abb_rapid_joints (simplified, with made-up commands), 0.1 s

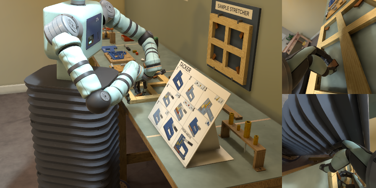R joints 37 28 -64 118 99 -92 -57, 220 15 51, 16 28 -95, -93 37 -4, 38, tips 13 14 105, 18 65 105, 3 65 105. L joints 44 48 -71 113 127 -136 -85, 255 220 12, 0 0 -100, 86 -52 0, 16, tips 13 -24 104, 18 -54 105, 3 -53 105. Torso joints 281. Base. Camera 642 -1434 693, -21 90 -37, 97 23 0
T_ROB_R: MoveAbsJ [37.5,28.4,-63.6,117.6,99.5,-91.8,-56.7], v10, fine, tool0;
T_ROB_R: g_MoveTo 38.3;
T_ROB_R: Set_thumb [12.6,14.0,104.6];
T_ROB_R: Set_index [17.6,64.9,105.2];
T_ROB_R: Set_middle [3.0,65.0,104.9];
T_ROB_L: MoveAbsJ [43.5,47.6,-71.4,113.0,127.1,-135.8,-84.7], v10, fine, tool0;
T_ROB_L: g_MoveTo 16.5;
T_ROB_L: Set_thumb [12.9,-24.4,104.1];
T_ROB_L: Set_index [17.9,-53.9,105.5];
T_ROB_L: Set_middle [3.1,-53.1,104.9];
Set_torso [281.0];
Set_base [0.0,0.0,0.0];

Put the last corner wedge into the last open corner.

T_ROB_R: g_MoveTo 38.6;
T_ROB_R: Set_thumb [12.7,13.1,104.5];
T_ROB_R: Set_middle [3.1,65.0,105.3];
T_ROB_L: MoveAbsJ [42.2,48.3,-70.2,113.3,127.2,-137.1,-84.7], v60, fine, tool0;
T_ROB_L: g_MoveTo 1.6;
T_ROB_L: Set_thumb [13.4,-27.9,103.6];
T_ROB_L: Set_index [17.9,-51.4,105.0];
T_ROB_L: Set_middle [3.3,-51.3,104.6];
Set_base [0.0,-0.1,0.0];
